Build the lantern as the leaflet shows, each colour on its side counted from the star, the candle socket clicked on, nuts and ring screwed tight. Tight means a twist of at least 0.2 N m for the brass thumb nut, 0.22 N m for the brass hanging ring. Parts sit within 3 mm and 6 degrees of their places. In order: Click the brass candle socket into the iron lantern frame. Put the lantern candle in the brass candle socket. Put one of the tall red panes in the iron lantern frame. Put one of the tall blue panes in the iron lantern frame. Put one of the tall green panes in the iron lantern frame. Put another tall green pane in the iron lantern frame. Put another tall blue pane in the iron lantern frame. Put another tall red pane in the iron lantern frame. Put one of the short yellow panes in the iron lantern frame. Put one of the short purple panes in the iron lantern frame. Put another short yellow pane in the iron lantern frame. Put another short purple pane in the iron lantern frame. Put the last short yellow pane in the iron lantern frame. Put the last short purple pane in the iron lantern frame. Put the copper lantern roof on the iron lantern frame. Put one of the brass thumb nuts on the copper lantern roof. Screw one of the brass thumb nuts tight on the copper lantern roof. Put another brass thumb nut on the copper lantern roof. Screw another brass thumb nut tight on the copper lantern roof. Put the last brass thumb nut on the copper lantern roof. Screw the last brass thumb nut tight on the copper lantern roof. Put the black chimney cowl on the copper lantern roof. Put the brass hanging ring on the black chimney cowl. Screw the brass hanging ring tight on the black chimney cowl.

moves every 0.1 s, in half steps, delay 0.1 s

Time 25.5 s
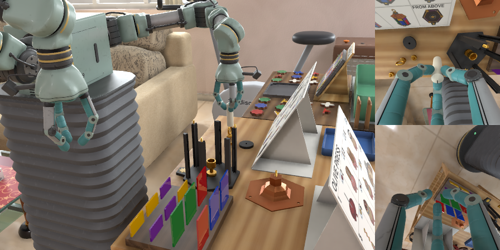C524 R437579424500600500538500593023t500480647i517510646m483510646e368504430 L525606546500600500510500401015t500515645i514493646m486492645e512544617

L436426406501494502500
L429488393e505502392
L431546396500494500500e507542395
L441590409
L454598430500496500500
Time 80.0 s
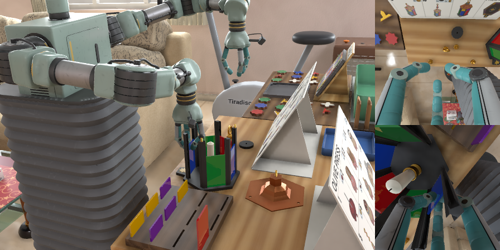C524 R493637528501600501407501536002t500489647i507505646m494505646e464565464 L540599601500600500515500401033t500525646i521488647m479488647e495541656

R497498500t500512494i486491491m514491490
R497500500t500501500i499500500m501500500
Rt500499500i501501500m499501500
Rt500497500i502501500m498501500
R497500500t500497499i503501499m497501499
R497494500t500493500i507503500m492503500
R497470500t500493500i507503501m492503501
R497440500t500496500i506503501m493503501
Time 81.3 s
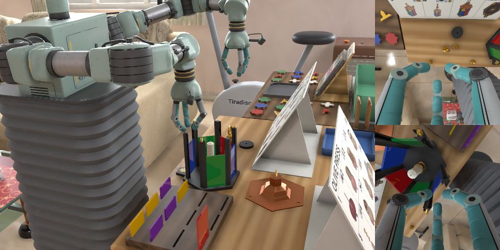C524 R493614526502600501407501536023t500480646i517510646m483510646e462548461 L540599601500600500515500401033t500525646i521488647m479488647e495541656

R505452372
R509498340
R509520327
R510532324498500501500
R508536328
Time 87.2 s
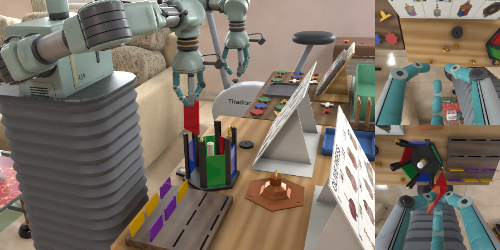C524 R495594510499600500422499438000t500490646i506504645m495504646e453530454 L540599601500600500515500401033t500525646i521488647m479488647e495541656

R496500498
R496510498499500496500
R496524498500500493500
R494532499
R496536501
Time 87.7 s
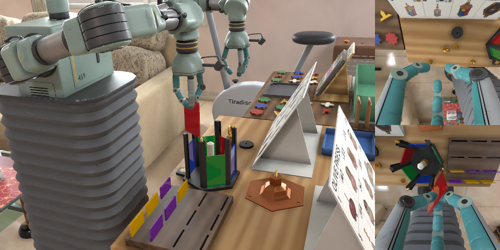C524 R495598510501600500422501438000t500490646i506504645m496504646e453532453 L540599601500600500515500401033t500525646i521488647m479488647e495541656

R497546500
R497560500
R496584498
R496606498
R496620498
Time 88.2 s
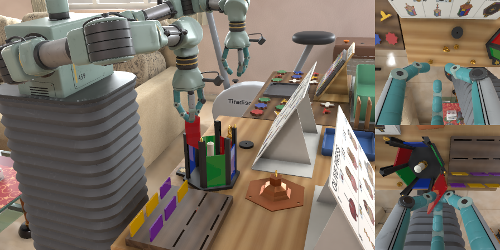C524 R495613510501600500422501438000t500490646i506504645m496504646e455540453 L540599601500600500515500401033t500525646i521488647m479488647e495541656

R497626500
R497616500
R497602500
R497578500
R496556498
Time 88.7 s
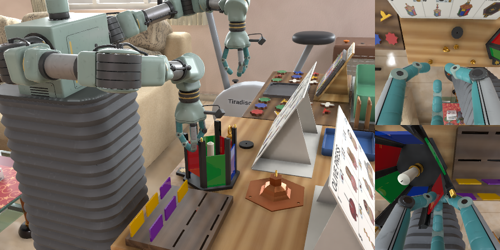C524 R495633510501600500422501438000t500490646i506504645m496504646e458555453 L540599601500600500515500401033t500525646i521488647m479488647e495541656

R496532498
hold
R497504500
hold
R497498500
hold
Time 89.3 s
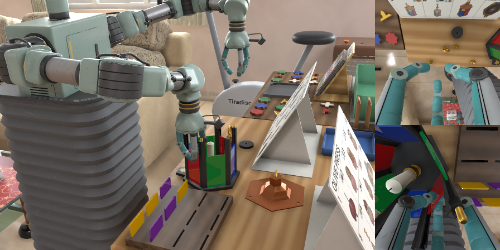C524 R495638510502600500422501438002t500489646i507505645m494505646e458558453 L540599601500600500515500401033t500525646i521488647m479488647e495541656

hold
Rt500518490i480488485m520487484
R497500500t500506497i493495496m507495495
Rt500499500i501500500m499500500
Rt500498500i502501500m498501500
R497500500t500497500i503501500m498501500
R497494500t500496500i503502500m497502500
R497472500t500492500i507504501m490505500
R497444500t500495500i508504501m490504500
R497406500m493503500
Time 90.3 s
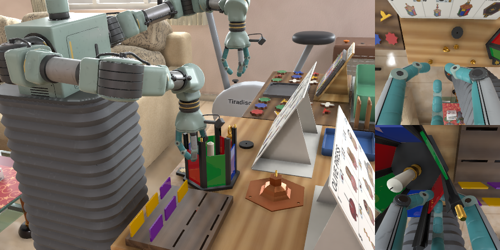C524 R495633510502600500422501438020t500481646i514509646m485509646e458556453 L540599601500600500515500401033t500525646i521488647m479488647e495541656

R495380496502504499500t500499500m496501500
R491370482502520499500e480426483
R483382463500542500500i501500500e468440466
R472422439501572502500
R465464419501596502500
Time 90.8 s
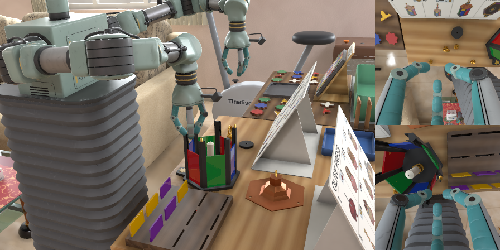C524 R493613506502600500412502453023t500480646i517510646m483510646e453543448 L540599601500600500515500401033t500525646i521488647m479488647e495541656

R462512411502612503500
R464548417501616504500
R470574432500604503500
R477588448500586503500
R482598466498558501500
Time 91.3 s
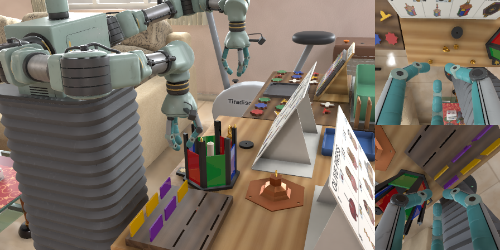C524 R487621491500600500403500523024t500480646i517510646m483510646e444553436 L540599601500600500515500401033t500525646i521488647m479488647e495541656

R489602481500534500500
R493592490
R495576496
R496548498
R497524500
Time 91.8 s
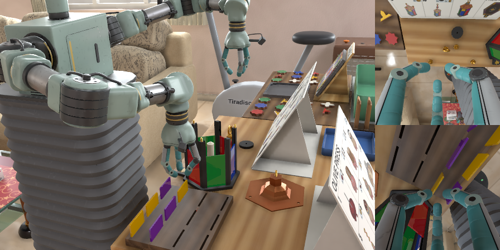C524 R486639489500600500407500538024t500480646i517510646m483510646e442565435 L540599601500600500515500401033t500525646i521488647m479488647e495541656

hold
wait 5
R498498497
hold
hold
R497498500
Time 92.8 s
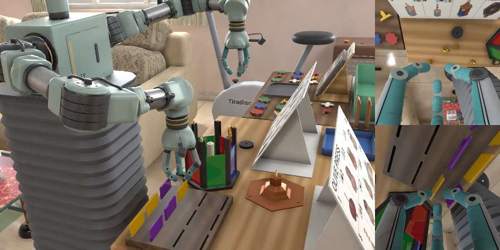C524 R486640488500600500407500538024t500480646i517510646m483510646e442566435 L540599601500600500515500401033t500525646i521488647m479488647e495541656

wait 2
R497514502
R495532504
R494548505
R494552502t500503500i497498500m503499500
R496546501t500504500i496498500m503498500
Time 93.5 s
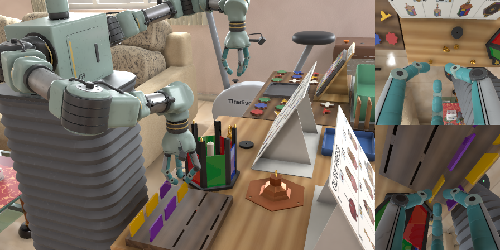C524 R486646489500600500407500537023t500481646i517510646m483510646e442570436 L540599601500600500515500401033t500525646i521488647m479488647e495541656

R497538500i496498500
R497522500t500504500i496498500m503498500
Rt500504500i496498500m503498500
R497502500t500504500i496497500m503498500
Rt500504500i496497500m504498500
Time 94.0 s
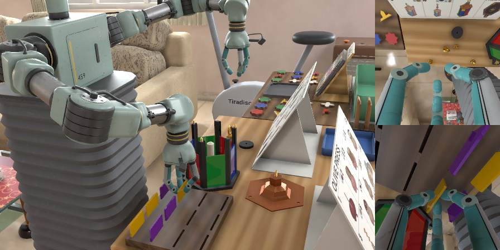C524 R486651489500600500407500538010t500487646i511506647m488507646e442573437 L540599601500600500515500401033t500525646i521488647m479488647e495541656

Rt500504500i496497500
Rt500499500i495497499m504498500
Ri495497499m504498500
Ri495496499m504497500
R497484500i500499500m504497500
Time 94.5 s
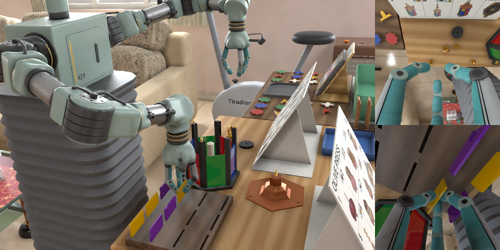C524 R486651489500600500407500538005t500486647i507504647m492505647e442573437 L540599601500600500515500401033t500525646i521488647m479488647e495541656

R497458500i499499499
R500418500500496500500t500510495i488493492m511494492
R504380505500490500500t500519490i477487482m521488483
R508350511500476500500t500524485i470483474m528484475
R515334521500458500500
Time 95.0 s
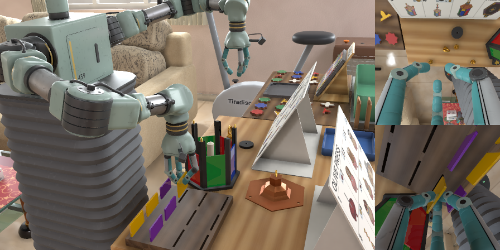C524 R486636490500600500406500533000t500489646i505503646m495503646e443563436 L540599601500600500515500401033t500525646i521488647m479488647e495541656

R525330534501444502500
R533334545500434503500i472484476
R550364565500430503500t500521487
R575412592501430502500
R594458615501430502500
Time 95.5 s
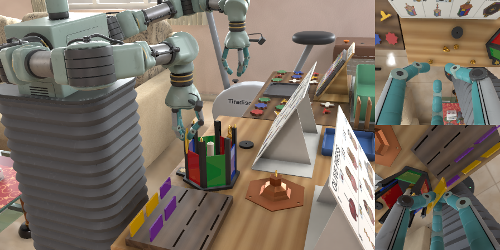C524 R495607500499600500400499491000t500489645i505503646m495503645e450541446 L540599601500600500515500401033t500525646i521488647m479488647e495541656

R607486630501430502500
R610494633500430500500
R606496631502432499500
R589502611502442499500
R565512581502458499500
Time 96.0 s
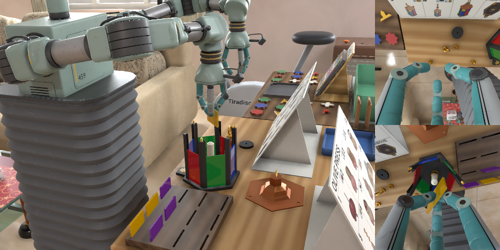C524 R514605523497600500413498451000t500489645i505503646m495503645e467539476 L540600601500600500515500401033t500525646i521488647m479488647e495541656

R538516549502474499500
hold
hold
R500500500500498497500
R497500500
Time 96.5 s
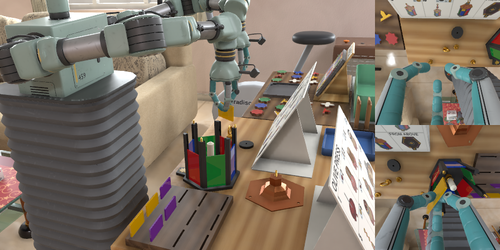C524 R522607531498600500422498438000t500489645i505503646m495503645e469541485 L540599601500600500515500401033t500525646i521488647m479488647e495541656

hold
hold
R494508499
R494520499500498497500
R494530499
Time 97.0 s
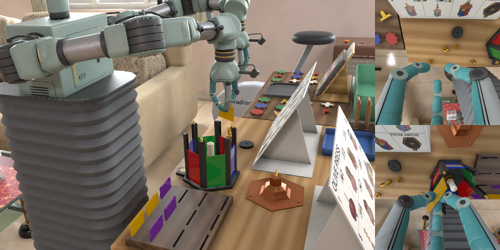C524 R522608532498600500422499438000t500489645i505503646m495503645e470542484 L540599601500600500515500401033t500525646i521488647m479488647e495541656

R494532499
R496534498
R496540498
R494550499m526485477
R497554500
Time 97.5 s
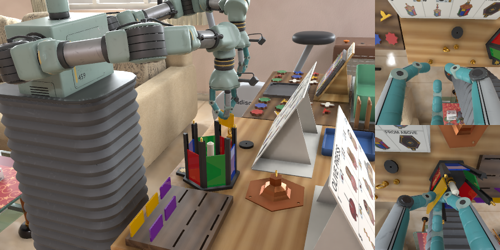C524 R521616531499600500422499437000t500489645i505503646m495503645e470547484 L540599601500600500515500401033t500525646i521488647m479488647e495541656

R496552501
R497542500
R496526498
hold
hold
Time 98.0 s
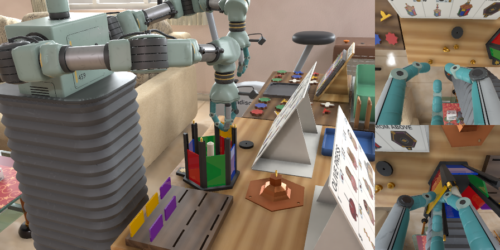C524 R521625531499600500422499437000t500489645i505503646m495503645e471553484 L540599601500600500515500401033t500525646i521488647m479488647e495541656

hold
R497500500t500511494i485491489m515492490
Rt500501500i499500500m501500500
Rt500499500i501501500m499501500
Rt500498500i502501500m498501500
Rt500497499i503501499m497501499
R496494498t500493500i509504500m492504500
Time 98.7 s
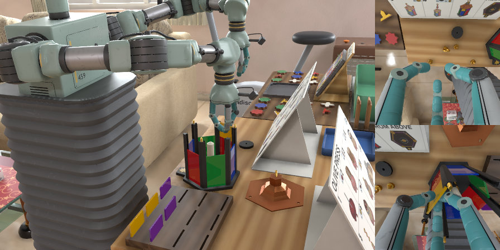C524 R521625532499600500422500437005t500486646i507505646m492505646e471553484 L540599601500600500515500401033t500525646i521488647m479488647e495541656

R496472498t500492500i509505500
R493446498t500494501i507504501
R479422485500508500500t500498501i505503501m496503501
R458412469500520500500t500501501
R423432440500540500500m498501500
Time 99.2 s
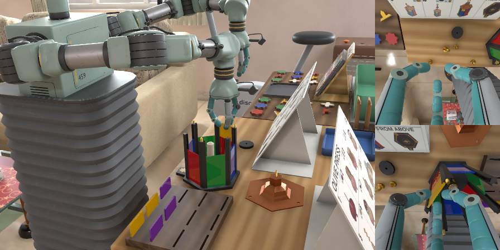C524 R520618531499600500421500438023t500478646i516510647m484509646e469546481 L540599601500600500515500401033t500525646i521488647m479488647e495541656

R394460417500556500500e454482377
R375484401500566500500e440502358
R367496394500572500500e430512358
R369514395500574503500
R373534402500574503500
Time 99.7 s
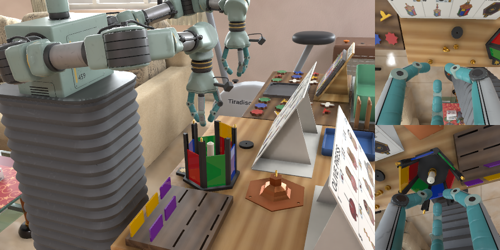C524 R497611512501600500402501478024t500480647i517510647m483510646e457544454 L540599601500600500515500401033t500525646i521488647m479488647e495541656

R384568414500574503500
R399596423500572500500
R410614432500570500500
R422616441500562500500
R444600457498546501500
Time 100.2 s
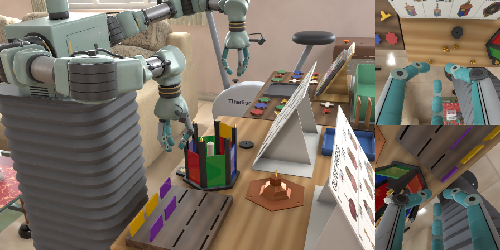C524 R479627498500600500403500522024t500480647i517510647m483510646e443559436 L540599601500600500515500401033t500525646i521488647m479488647e495541656

R465580476
R485548489
R493524498500504500500
hold
R497500500
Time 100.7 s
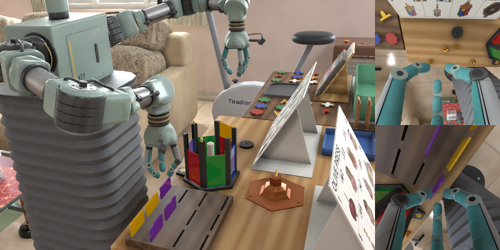C524 R473640494499600500407500538024t500480647i517510647m483510646e440567434 L540599601500600500515500401033t500525646i521488647m479488647e495541656

hold
hold
R496514501
R497532502
R495548504
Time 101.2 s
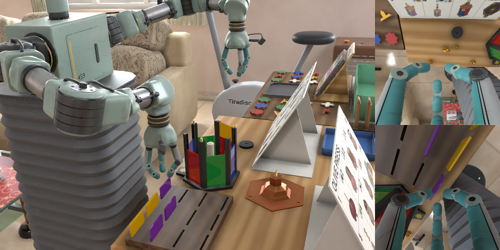C524 R473641494500600500407500538024t500480647i517510647m483510646e440568434 L540599601500600500515500401033t500525646i521488647m479488647e495541656

R497552502t500505500i496497500m503498500
R496546501i495497500m504498500
R496538501t500506500
Rt500506500i495497500m504498500
R497510500t500505500i495497500m504498500
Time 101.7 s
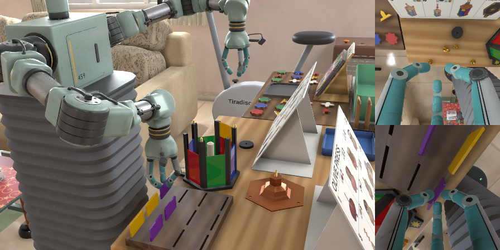C524 R473650494499600500407500538014t500486647i513508647m486508646e440574435 L540599601500600500515500401033t500525646i521488647m479488647e495541656

Rt500506500i495497500
Rt500501499i499499499m504497500
Rt500500499m504497500
Rm505497500
Rm505497500
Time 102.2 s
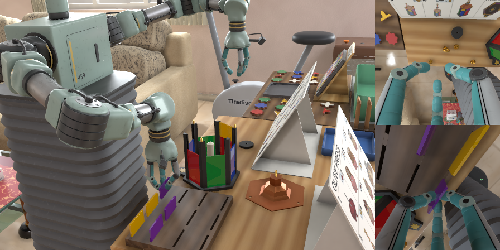C524 R473651494500600500407500538007t500488647i510506647m491506647e440574435 L540599601500600500515500401033t500525646i521488647m479488647e495541656

Ri499499500m502498499
R497486500t500511495i487493493m513492491
R497462500t500519489i477487484m522486481
R503426500t500524484i473484477m527483475
R510390503t500523485m526483477
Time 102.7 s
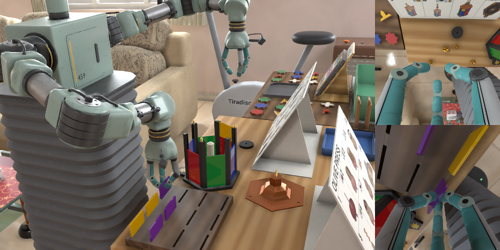C524 R473649494500600500407500538000t500490646i506504645m495504646e440572434 L540599601500600500515500401033t500525646i521488647m479488647e495541656

R524366509i475485479
R543354518
R557352527
R568352532
R583366538501498502500
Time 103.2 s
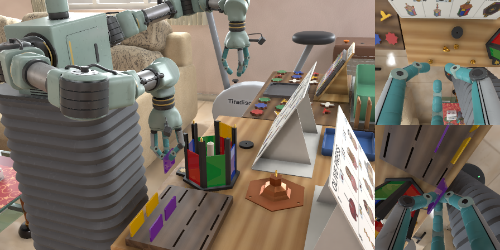C524 R480623497500600500407500538000t500490645i506504644m495504645e445554438 L540599601500600500515500401033t500525646i521488647m479488647e495541656

R603390546
R622426554
R638458560
R642482562
R641492560
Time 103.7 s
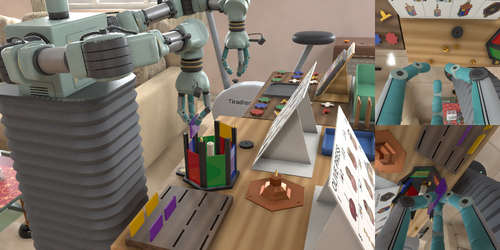C524 R506605508498600501407498537000t500490645i506504644m495504645e459543456 L540599601500600500515500401033t500525646i521488647m479488647e495541656

R619502551500498497500
R586512539
R550518521m525483478
hold
R507506500
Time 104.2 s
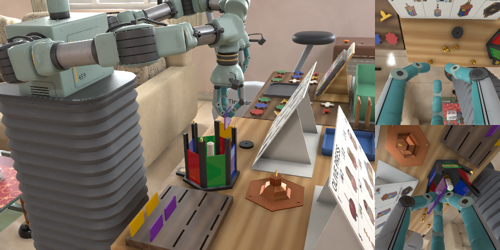C524 R523607516498600501407498536000t500490645i506504644m495504645e467545473 L540599601500600500515500401033t500525646i521488647m479488647e495541656

hold
hold
hold
R500510500497500500500
R500520500496502498500
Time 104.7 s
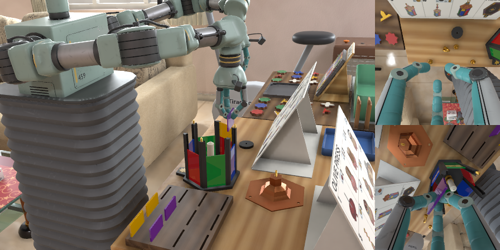C524 R524608516499600501407499536000t500490645i506504644m495504645e467545474 L540599601500600500515500401033t500525646i521488647m479488647e495541656

R500530500t500523485m524483479
R499532498
R496536498
R496540498
R496550501
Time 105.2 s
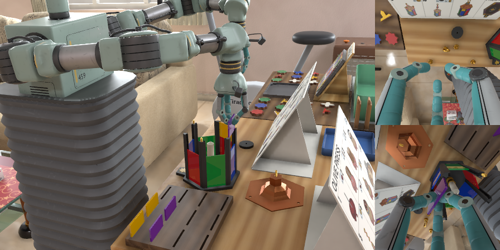C524 R524614515500600499407501537000t500491645i506504645m496504645e467549474 L540599601500600500515500401033t500525646i521488647m479488647e495541656

R498562504
R498552501
R497542500
R494524499
hold
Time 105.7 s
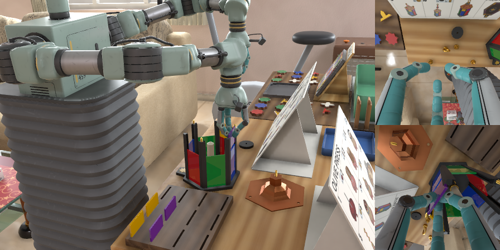C524 R525624516500600499407500537000t500490645i506504644m495504645e468556474 L540599601500600500515500401033t500525646i521488647m479488647e495541656

hold
hold
hold
R497500500t500512493i487492491m513491491
Rt500499500i499500500m501500500
Rt500498500i501501500m499501500
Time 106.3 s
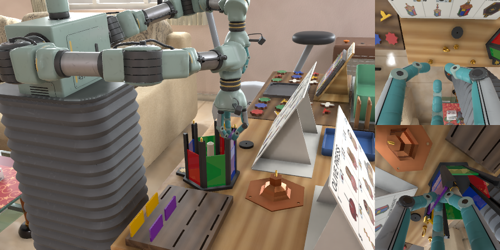C524 R524625516500600499407500537001t500489646i506505645m495505646e468556474 L540599601500600500515500401033t500525646i521488647m479488647e495541656

Rt500498500i502501500m498501500
Rt500497499i503501499m497501499
R499492498t500494500i506503500m492504500
R496470498t500493500i506503501m491504500
R492442496t500495501i506503502m492503501
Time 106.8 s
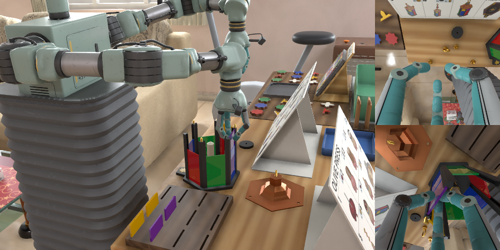C524 R525625516500600499407500537012t500484645i511507645m490508645e468556474 L540599601500600500515500401033t500525646i521488647m479488647e495541656

R473422483i505502501m495502501
R448416463
R412436438
R383462415
R361488401m499500500
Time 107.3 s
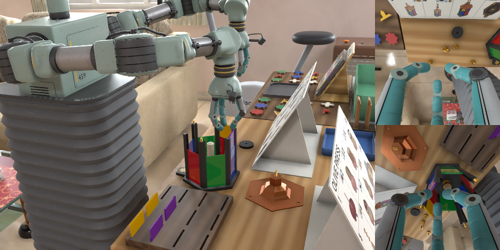C524 R516612510500600499407501537023t500480646i517510646m483510646e461546461 L540599601500600500515500401033t500525646i521488647m479488647e495541656

R355508398
R358536401
R365564408
R373588412
R380600417501500502500
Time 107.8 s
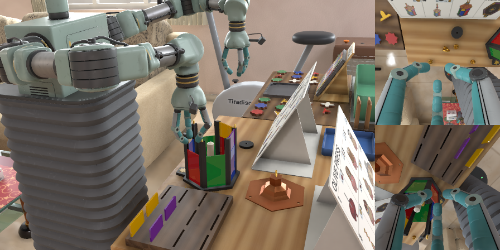C524 R490617491501600499407501537024t500480646i517510646m483510646e442551436 L540599601500600500515500401033t500525646i521488647m479488647e495541656

R385602421
R391598426501502502500
R411580439
R431560454
R458536474
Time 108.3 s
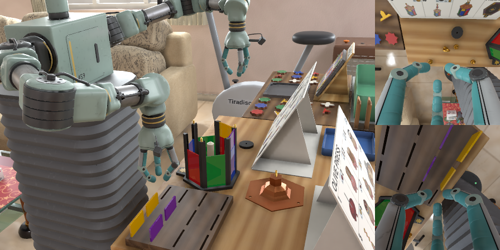C524 R469636476500600500407500538024t500480646i517510646m483510646e424562423 L540599601500600500515500401033t500525646i521488647m479488647e495541656

hold
hold
hold
R497498500
hold
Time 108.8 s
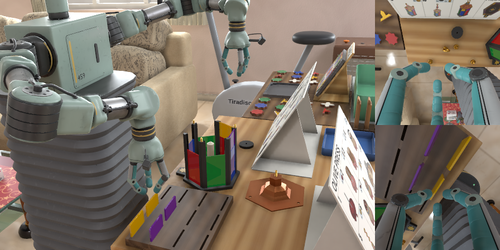C524 R465640474500600499407500538024t500480646i517510646m483510646e422563421 L540599601500600500515500401033t500525646i521488647m479488647e495541656

R497506500
R497524500
R497540502
R497550502
R497548502t500504500i497498500m504498500
R497542502
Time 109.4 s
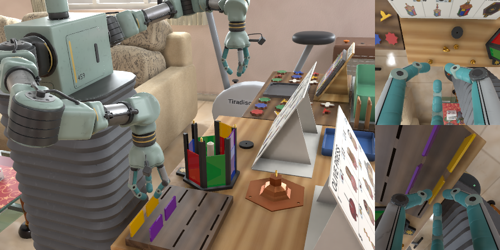C524 R465646474500600499407500538024t500480646i517510646m483510646e422568422 L540599601500600500515500401033t500525646i521488647m479488647e495541656

R496530501502500499500t500504500m504498500
Rt500504500i497498500m504497500
R497506500t500504500i497498500m504497500
Rt500504500i497498500m504497500
Rt500504500i496498500m505497500
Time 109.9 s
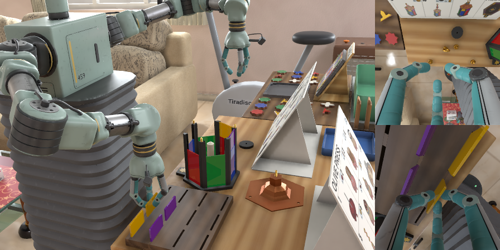C524 R465651474500600500407500538011t500487646i512507646m489506647e422571422 L540599601500600500515500401033t500525646i521488647m479488647e495541656

Rt500505500m505497500
Rt500499500i496498500m500500499
Ri496497500m499500499
R497494500i496497500
R497470500i495497500
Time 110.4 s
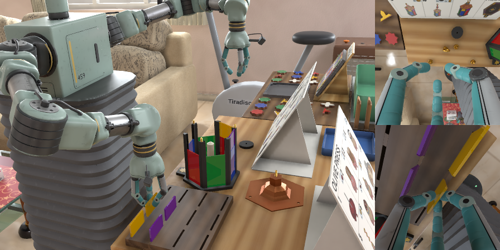C524 R465651474500600500407500538007t500487647i508505647m490506647e422571422 L540599601500600500515500401033t500525646i521488647m479488647e495541656

R498438501t500505498i495496497m505497498
R508394507500506500500t500515492i484490488m517490489
R521362515500516500500t500523486i476485478m526485480
R550354535500536500500t500524485i474484476m526485477
R579362556500556500500i475485478m526485479
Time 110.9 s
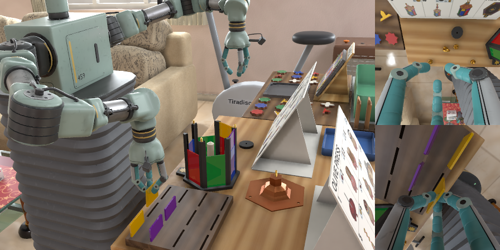C524 R468632476500600500411500545000t500489646i504503645m494504645e424560422 L540599601500600500515500401033t500525646i521488647m479488647e495541656

R604376575498572501500t500522486i475485477m525485479
R616384584498580501500
R624394588500584500500
R626406591500586500500
R630434593502584499500
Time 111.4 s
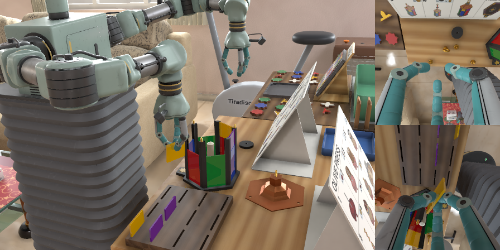C524 R488612490500600500441500580000t500490645i504503645m494504645e445550438 L540599601500600500515500401033t500525646i521488647m479488647e495541656

R627462593500580500500
R603492576500562500500
R571510552499544498500
R537514527500524497500
hold
